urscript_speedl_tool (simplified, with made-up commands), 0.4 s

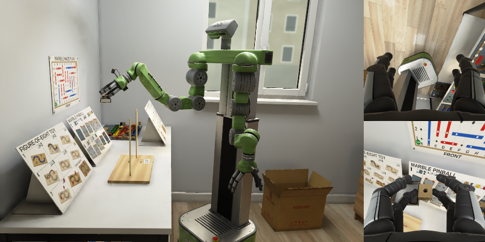R -441 205 1532, -76 58 -31, -38 0 93, 50, tips 18 -33 146, 18 33 147, -18 23 149, -18 -22 149. L 335 599 1209, 0 100 0, -97 0 -24, 126, tips 18 74 147, 18 -74 147, -18 -74 147, -18 74 147. Base. Camera 1350, 1 22 98, 100 -4 0

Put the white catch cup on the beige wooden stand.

right: speedl(in_tool([0.001, -0.003, 0.001, 0.00, 0.00, -0.01]), a=5)
right: rq_move(154)
right: set_thumb([0.000, 0.000, 0.000])
right: set_index([0.000, 0.000, 0.000])
right: set_middle([0.000, 0.000, 0.000])
right: set_ring([0.000, 0.000, 0.000])
left: speedl(in_tool([0.001, 0.000, 0.001, 0.00, 0.00, 0.00]), a=5)
left: rq_move(0)
left: set_thumb([0.000, 0.000, 0.000])
left: set_index([0.000, 0.000, 0.000])
left: set_middle([0.000, 0.000, 0.000])
left: set_ring([0.000, 0.000, 0.000])
set_base([0.112, 0.211, 0.554])
